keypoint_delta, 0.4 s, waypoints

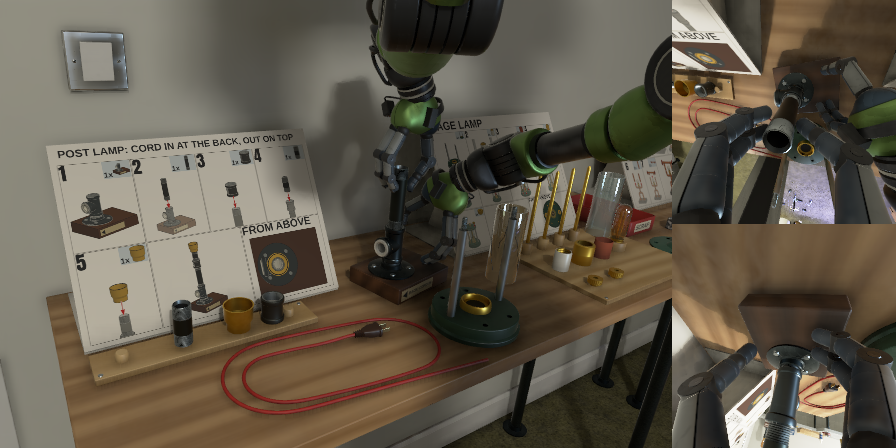R 169 388 897, -43 90 -9, 67 25 -70, 60, tips 0 -39 145, 12 38 147, -12 38 147. L 124 250 851, -15 98 -8, 85 18 49, 26, tips 0 22 146, 12 -21 146, -12 -20 147. Base. Camera 451, 2 36 93, 100 -5 0

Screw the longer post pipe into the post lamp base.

R502509496493495507505501496t500500500i500516501m500500500 L500501501482496489519504513t500488496i500508498m500509497 B500500500
